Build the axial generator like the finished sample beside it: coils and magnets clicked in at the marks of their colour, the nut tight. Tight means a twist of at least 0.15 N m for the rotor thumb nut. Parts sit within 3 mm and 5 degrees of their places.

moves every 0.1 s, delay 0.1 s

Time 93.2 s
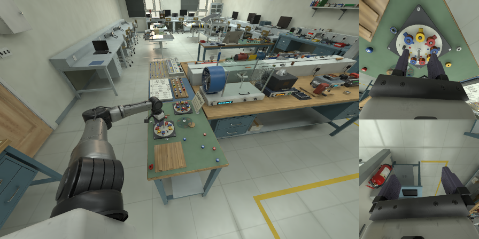C544 R595571129500600500464500593094e528537084 L462663403504600497426505567044e405599350 E569545

L496497451498461498500
L496498452498460497500
L496500452499459497500e480538458
L496501453500459496500e485540455
L497502453500459496500
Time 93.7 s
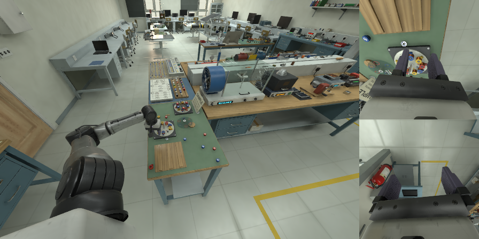C544 R595571129500600500464500593094e528536084 L460661378509600500400509503044e391613332 E569545

L496502454500459497500
L496504454500459497500
L496505452501460497500
L495508451501462498500
L495511451502463498500
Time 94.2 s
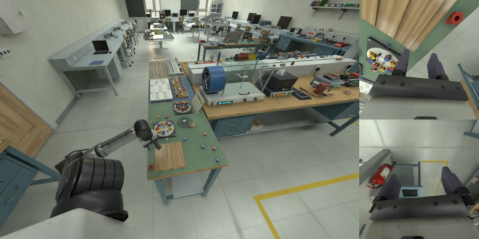C544 R595571129500600500464500593094e528537085 L458663354512599510423516438044e386629308 E569545

L495516453502466498500
L495520457501470499500
L496524466501477500500e506514452
L497527477501484500500e506509462
L498525487501490500500e505506473
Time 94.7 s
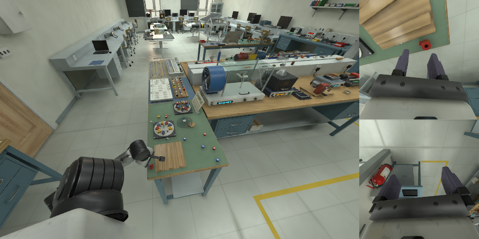C545 R595571129500600500464500593094e528537085 L456672333506598518465519408044e388641280 E569545

L499520494e504504485
L500513499
hold
hold
L500500500
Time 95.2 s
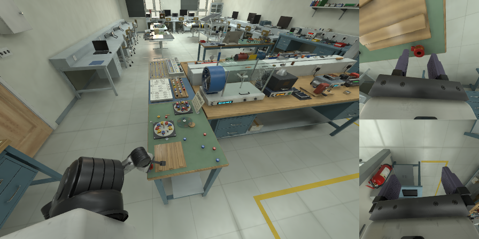C544 R595571129500600500464500593094e528537085 L456680331505598519470519407044e389643272 E569545

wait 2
L501507501
L501514502
L501517503
L501514502
L501508502
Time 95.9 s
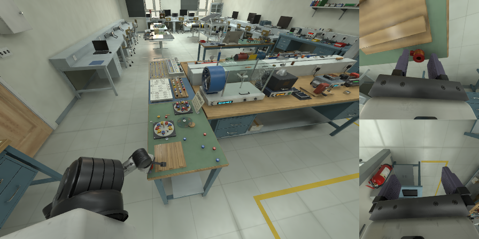C544 R595571129500600500464500593094e528537085 L456685332505598519470519407044e390644271 E569545

hold
hold
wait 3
L500499500
hold
hold
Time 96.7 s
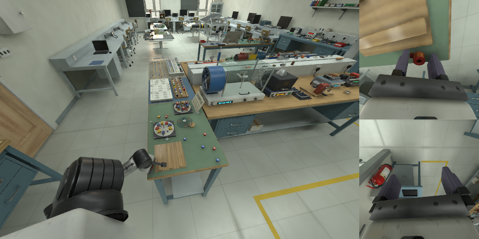C544 R595571129500600500464500593094e528537085 L456686332505598519470519407044e391644271 E569545

hold
L500500500500500501460
L500500500500500501460
L501500500500500500460
L500500500500500500460
L500500500500500500467
hold
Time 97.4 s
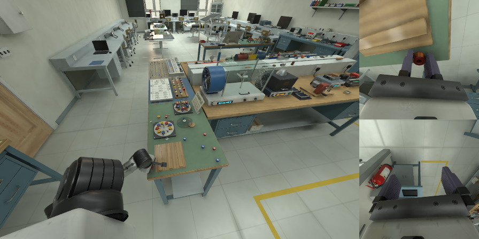C544 R595571129500600500464500593094e528537085 L456686332504598519470519407026e391644271 E569545

hold
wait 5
L500492500
L501483502500503500500e495495510
L504475511499511500500e491491529
L507472523498520501500
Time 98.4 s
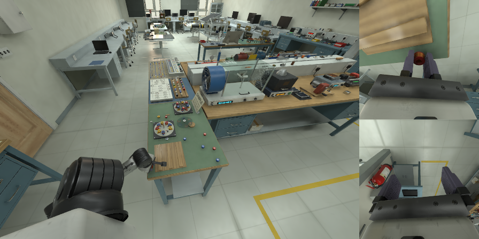C545 R595571129500600500464500593094e528537085 L456683332505598519469519407024e390644273 E569545

L511476534498529501500
L513483540497535501500
L514490542497539502500
L513493542498540502500
L513496540498541502500
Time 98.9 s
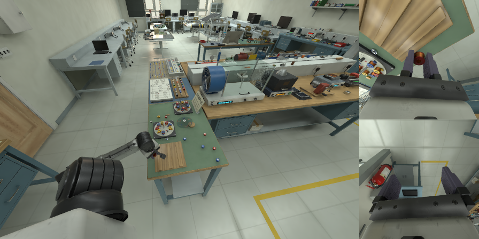C544 R595571129500600500464500593094e528537085 L462673348510599510426514434024e387635302 E569545

L512498538498541503500
L512499538499542503500e512469552
L512499540500542503500
L511499540500542503500
L512500540501541503500
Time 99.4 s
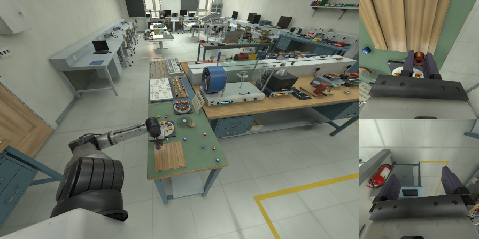C544 R595571129500600500464500593094e528536085 L468671369509600500400509500024e392620329 E569545

L512501541501540503500
L513501542502538503500
L512502541502533502500
L511503538502528502500
L509504533501520502500
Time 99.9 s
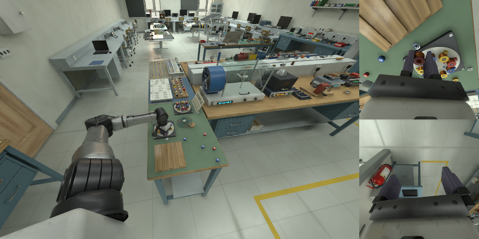C544 R595571129500600500464500593094e528536085 L474672390503600498422504562024e406608347 E569545

L509505528501514501500
L506507519
L503508509
L500505503
L500502501
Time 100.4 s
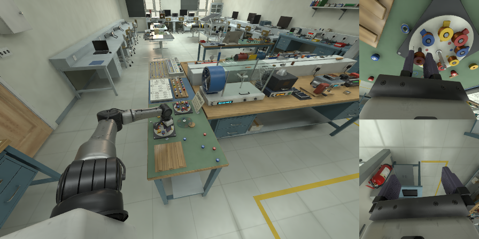C544 R595571129500600500464500593094e528536085 L478675402501600498437502578024e416605354 E569545

hold
hold
hold
hold
L500503500
L499505500
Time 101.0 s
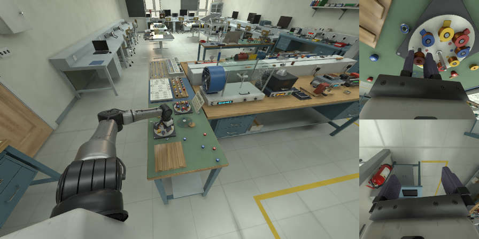C544 R595571129500600500464500593094e528537085 L478675402501600499437502578024e416605354 E569545

L499508499
L500509500
L501510500
L500510500
L500508500501501499500
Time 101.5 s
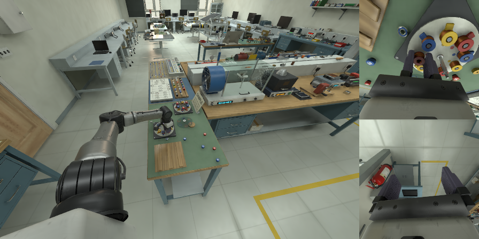C544 R595571129500600500464500593094e528536085 L477680402501600498437502578024e417608354 E569545

L500507500
L500509500500500500500
L501513500
L500517500
L500519499
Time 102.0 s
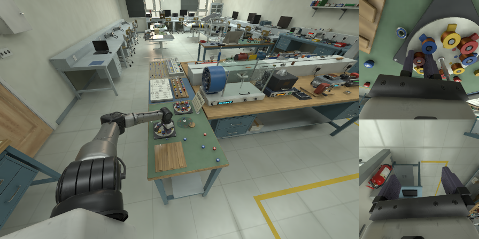C544 R595571129500600500464500593094e528537084 L478682402501600499437502578025e418610353 E569545

hold
hold
hold
L499509499501499500510
L500502499
L500500499
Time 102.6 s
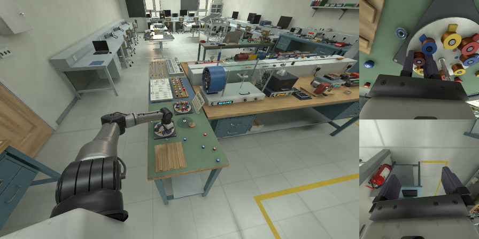C544 R595571129500600500464500593094e528537084 L478682402501600498438503578024e418610353 E569545

hold
hold
L500500500501500500500
hold
hold
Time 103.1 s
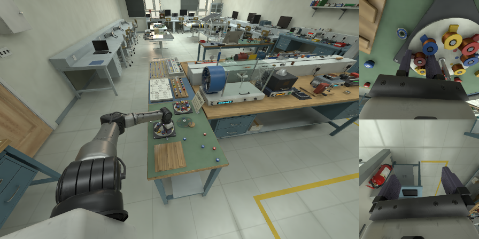C544 R595571129500600500464500593094e528536085 L477682402502600499437502578035e417610353 E569545

hold
L500494500500500500507
L500488499500498500500
L500486495500487500500
L500489488500475501500
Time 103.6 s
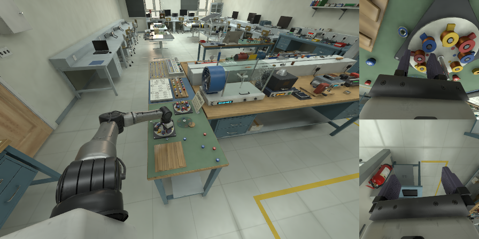C544 R595571129500600500464500593094e528536085 L477679402502600499435502576042e416608353 E569545

L499494483500464501500e489500494
L499498481500458501500
L499500481500456500500
L500501481500457500500
L500501481500463500500
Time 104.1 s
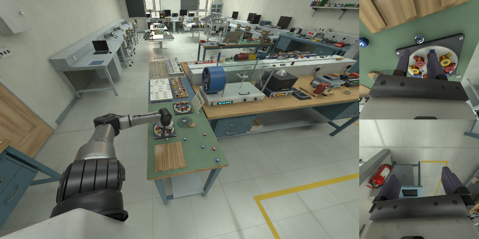C544 R595571129500600500464500593094e528537084 L477677393501600500402501520042e411610350 E569545

L500503482500470500500
L499509484500482500500
L499515488
L500515493
L501511498
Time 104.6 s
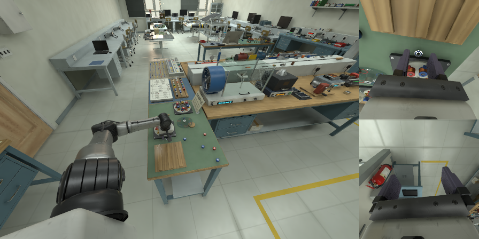C544 R595571129500600500464500593094e528537085 L477681385500600501401500484042e408617344 E569545

L500506500
hold
hold
hold
hold
L500506500
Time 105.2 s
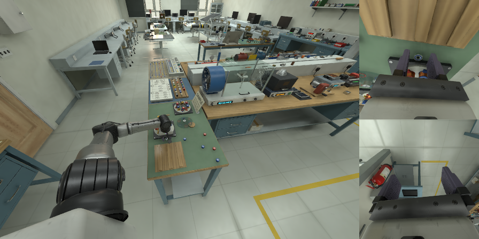C544 R595571129500600500464500593094e528537084 L477683385501600501401501485042e409618344 E569545

L500511500
L500513499
L500511499
L500507500
hold
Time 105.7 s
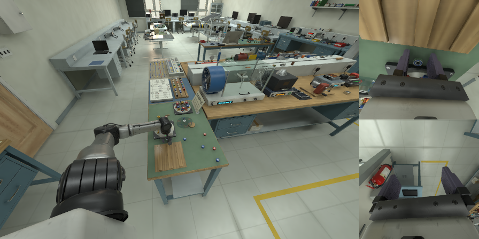C544 R595571129500600500464500593094e528537085 L477688385500600500401501485042e410620343 E569545

hold
L500500500500500500460
L500500500500500500460
L500500500500500500460
L500500500500500500460
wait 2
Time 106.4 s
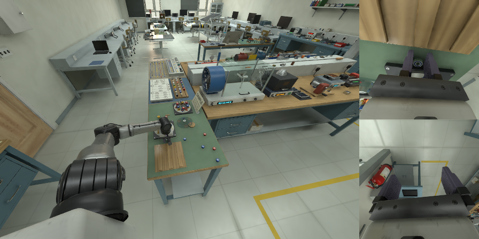C544 R595571129500600500464500593094e528537085 L477689385500600500401501485022e410620343 E569545

hold
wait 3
L500492500
L500483501500499500500
L499470506500496500500
L496461514500492500500e495481509
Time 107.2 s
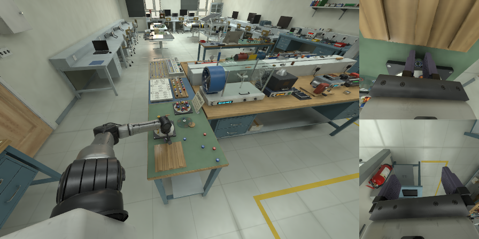C545 R595571129500600500464500593094e528537085 L477685385501600501401501484020e409619344 E569545

L493458528500488500500
L490462539500485500500
L489471544500486500500
L489480541500489500500
L491492532
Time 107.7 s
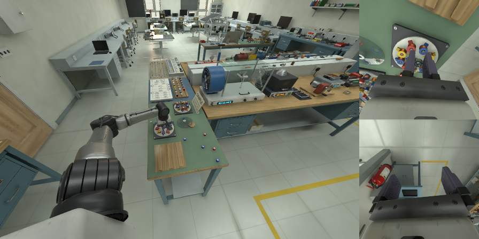C544 R595571129500600500464500593094e528537084 L473667399501600500406501465020e410611348 E569545

L494502522
L497509510
L500510503
L500507500
L500503500500499500500
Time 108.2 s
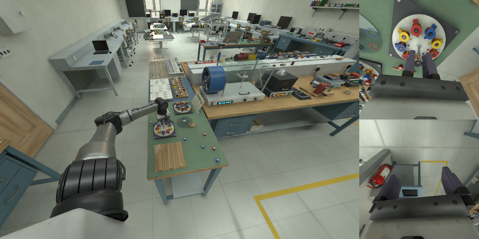C544 R595571129500600500464500593094e528537085 L470667409501600500408501460020e414609351 E569545

hold
hold
hold
L500501500
L500503499
L500505499
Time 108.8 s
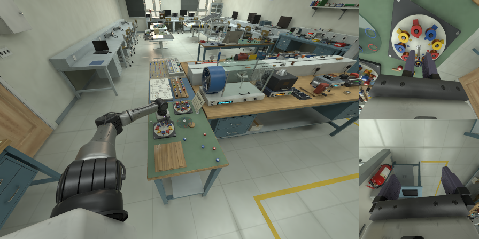C544 R595571129500600500464500593094e528537085 L470668409501600500409501459020e414610351 E569545

L500506500
L500505500
L500505500
L500505500
L500506500
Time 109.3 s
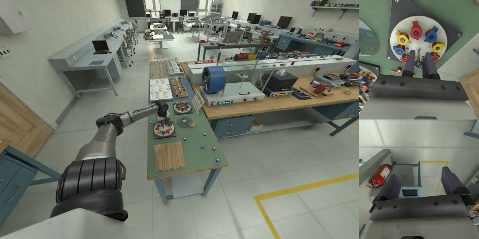C544 R595571129500600500464500593094e528537085 L470671409501600500409501459020e414611351 E569545

L500505500
L500505500
L500504500
L500500500
hold
hold
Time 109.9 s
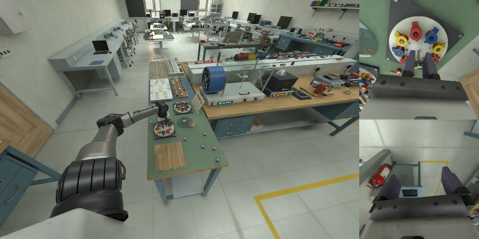C544 R595571129500600500464500593094e528537084 L470672409500600500409501459020e415612351 E569545

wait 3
L500503500
L500506500500501500500
L499509500
L499511500
L500510500
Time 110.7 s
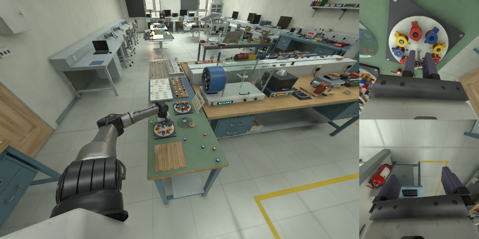C544 R595571129500600500464500593094e528537084 L470673409500600501408501460020e415612351 E569545

hold
hold
hold
L500505500500500500510
L500501500500500500507
L500500500
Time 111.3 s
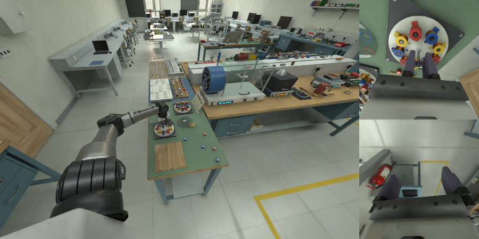C544 R595571129500600500464500593094e528537084 L470673409500600501408500460020e415612351 E569545

hold
hold
hold
hold
hold
hold
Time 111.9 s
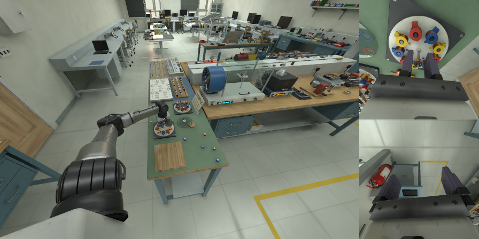C544 R595571129500600500464500593094e528537085 L470673409500600501408500460027e415612351 E569545

L497494505
L495488510499501500500
L496489509
hold
hold
hold
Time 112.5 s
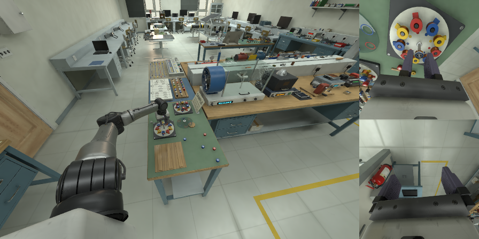C544 R595571129500600500464500593094e528537084 L469669412500600500408500461027e415610352 E569545

hold
hold
L500500500500500500485
hold
hold
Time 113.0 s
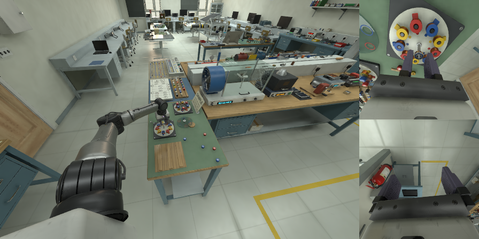C544 R595571129500600500464500593094e528537085 L469670412500600500408500461027e415610352 E569545

hold
hold
hold
hold
hold
L500504500
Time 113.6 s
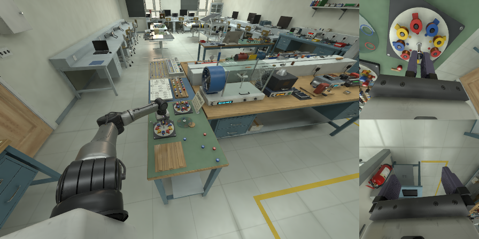C544 R595571129500600500464500593094e528537085 L469670412500600500408500461012e415610352 E569545

L500511500
L500516500500499500500
L500517500
L500522500
L500525500
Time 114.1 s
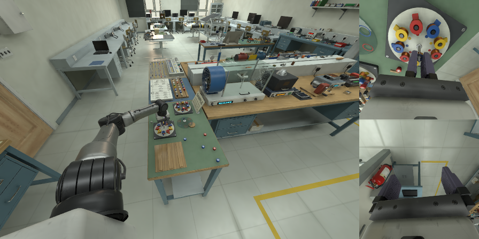C544 R595571129500600500464500593094e528537084 L469673412500600499408500460012e417611352 E569545

L500527500
L500527500
L500527499
L500527499501500500500
L500524499
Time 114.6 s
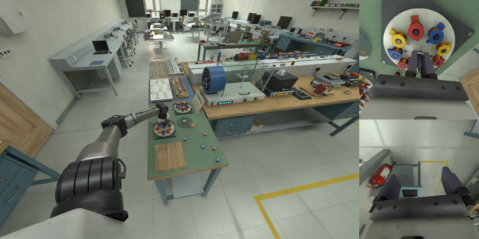C544 R595571129500600500464500593094e528537084 L469679412500600499408499460012e419614351 E569545

L500519499
hold
hold
L500510499
L500505500
L500497500
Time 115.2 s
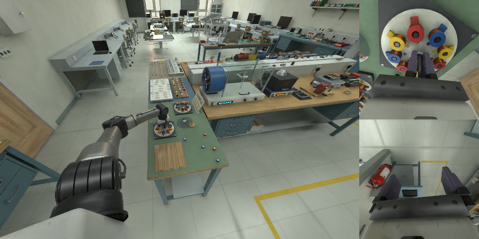C544 R595571129500600500464500593094e528537084 L469681412500600499408499460012e419616351 E569545

L500488500
L500473501
L500463502
L500461501
L500464499e491482504
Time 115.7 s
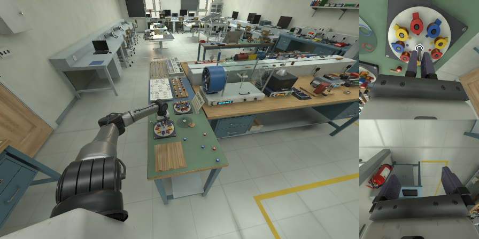C544 R595571129500600500464500593094e528537085 L469670413500600500408500460012e416611352 E569545

L500477499
L500489499
hold
hold
hold
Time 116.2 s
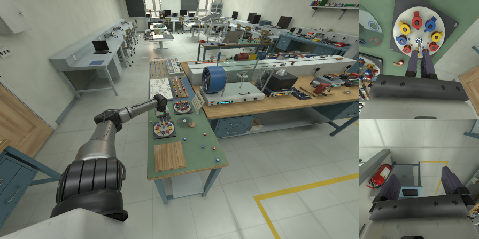C544 R595571129500600500464500593094e528537085 L469662412500600500408500460012e414606353 E569545

hold
hold
L499500500
L498500500 B502499500
L496500500 B504499500
L495501499 B506499500
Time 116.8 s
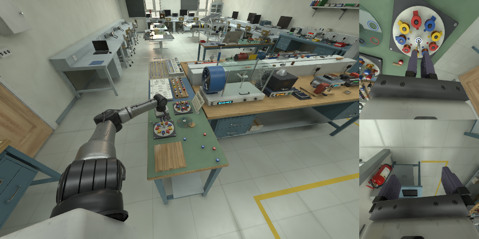C544 R595571129500600500464500593094e527537085 L468662412500600500408500460012e413606353 E569545

L494500499 B507499500
L491500498 B508498500
L490501498 B509498500
L490500498 B511498500
L489500498 B512498500
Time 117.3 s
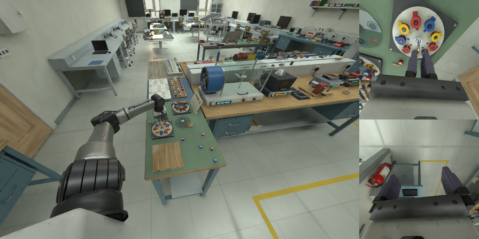C545 R595571129500600500464500593094e527537085 L464662411500600500408500460012e410607351 E569545

L487500498 B514497500
L485501497 B514497500
L485500497 B515497500
L484500498 B516497500
L483500497 B517497500
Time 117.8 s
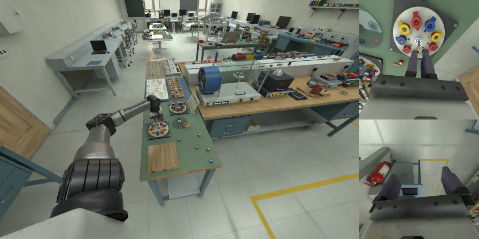C544 R595571129500600500464500593094e527537084 L457662410500600500408500460012e405609347 E569545

L484500497 B517497500
L483500497 B517497500
L482500497 B517497500
L482501496 B518497500
L483501497 B518496500
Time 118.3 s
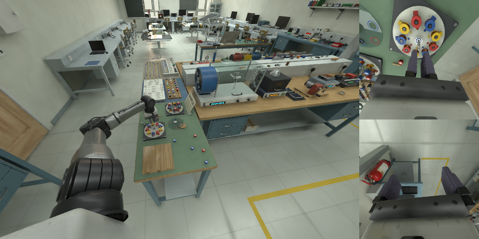C544 R595571129500600500464500593094e527537084 L448662409500600500408500460012e400611343 E569545

L483500497e490498493 B517496500
L484500497 B516497500
L483500497 B516498500
L484500498 B516497500
L486501497 B515497500
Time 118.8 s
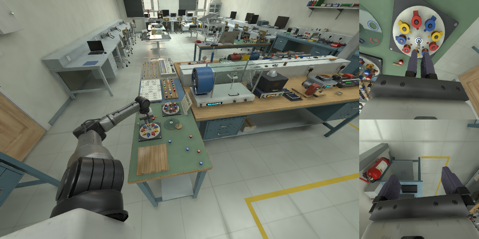C544 R595571129500600500464500593094e527537084 L440662407500600500408500460012e395611339 E569545

L487501497 B514497500
L487500498 B513498500
L488499498 B511498500
L490500498 B510498500
L491500498 B509498500
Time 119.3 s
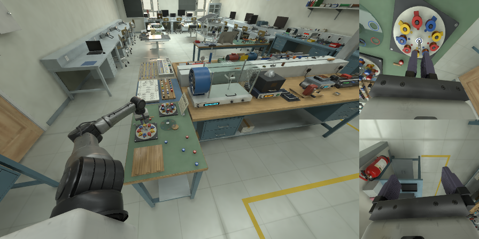C544 R595571129500600500464500593094e527537084 L433662406500600500408500460012e392612335 E569545

L492500499 B508498500
L494500500 B506499500
L495501498 B504499500
L496500499 B503499500
hold
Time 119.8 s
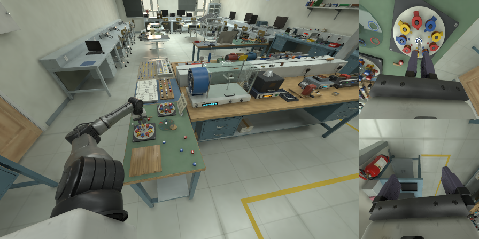C544 R595571129500600500464500593094e528537085 L430662405500600500408500460012e391612334 E569545

hold
hold
hold
hold
hold
